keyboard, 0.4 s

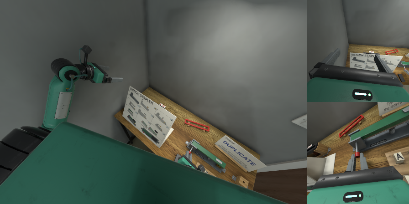R 235 774 151, 37 54 75, 72 34 -60, 14. L -213 362 462, 53 57 63, 73 9 -68, 110. Base. Camera 836, 0 80 60, 100 0 0

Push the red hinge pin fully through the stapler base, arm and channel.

R> d6 w8 x14
